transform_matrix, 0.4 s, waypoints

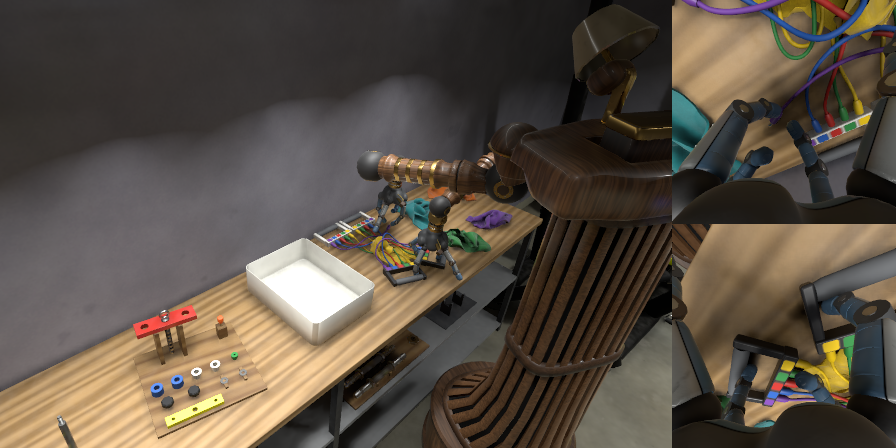R 410 244 21, 0 0 -100, 87 50 0, 163, tips 0 -148 155, 79 1 179, 0 35 132, -79 -1 178. L 705 305 61, -4 5 -100, -68 74 6, 163, tips 0 148 155, 20 0 179, 0 -34 132, -19 0 179. Base. Camera -903 1095 1170, 80 -26 -54, -28 -96 5
right matrix: -0.500 0.866 0.005 0.410 0.866 0.500 0.001 0.244 -0.001 0.005 -1.000 0.021; gripper: 0.163; thumb: 0.000 -0.148 0.155; index: 0.079 0.001 0.179; middle: 0.000 0.035 0.132; ring: -0.079 -0.001 0.178
left matrix: -0.737 -0.675 -0.035 0.705 -0.676 0.735 0.048 0.305 -0.007 0.059 -0.998 0.061; gripper: 0.163; thumb: 0.000 0.148 0.155; index: 0.020 0.000 0.179; middle: 0.000 -0.034 0.132; ring: -0.019 0.000 0.179
base: 0.000 0.000 0.000

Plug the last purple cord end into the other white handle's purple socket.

right matrix: -0.423 0.906 0.004 0.400 0.906 0.423 0.000 0.241 -0.002 0.004 -1.000 0.038; index: 0.080 -0.002 0.178; ring: -0.081 -0.001 0.180
left matrix: -0.737 -0.675 -0.035 0.705 -0.676 0.735 0.049 0.306 -0.007 0.060 -0.998 0.061; middle: 0.000 -0.034 0.133
